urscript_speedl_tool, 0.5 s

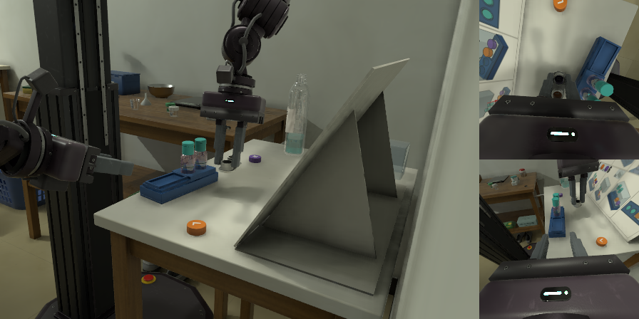R -183 196 545, 52 37 77, 83 0 -56, 42. L -12 220 668, -7 97 -24, -95 1 32, 23. Base. Camera 289, 2 31 95, 100 -5 0

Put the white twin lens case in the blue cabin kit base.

speedl(in_tool([0.000, 0.000, 0.000, 0.00, 0.00, 0.00]), a=5) # right
rq_move(158) # right
speedl(in_tool([0.046, 0.033, 0.007, -0.11, 0.00, 0.44]), a=5) # left
rq_move(255) # left
set_base([0.000, 0.000, 0.000])
